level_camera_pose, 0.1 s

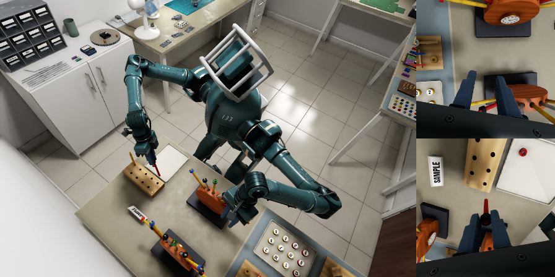R -178 841 481, 18 95 -24, 16 21 96, 17. L 122 794 228, -27 94 -21, -61 0 79, 30. Base. Camera 1036, 5 81 58, 100 -7 0
R456710370518595476516521596017 L530698307473594479439500579030 B500500500

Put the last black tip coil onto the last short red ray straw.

R462710369528590467508532594011
